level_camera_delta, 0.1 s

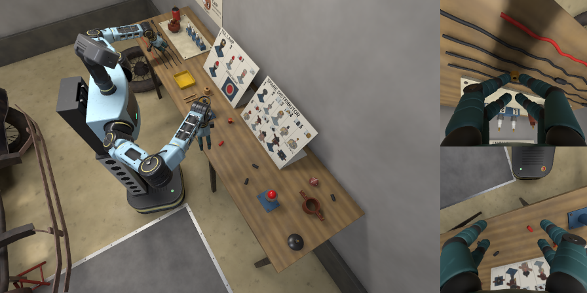R -77 998 596, 0 100 0, -19 0 98, 84, tips 19 -50 131, 19 50 131, -19 50 131, -19 -50 131. L -398 1143 1421, 23 90 36, -83 0 55, 11, tips 18 15 131, 19 -12 130, -19 -11 129, -19 10 129. Base. Camera 1219, 0 87 49, 100 0 0

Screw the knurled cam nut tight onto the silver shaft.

R500500500500500500501t500500500i500500500m500500500r500500500 L541482435499490500489t500496498i500506498m500503499r500497499 B500500500
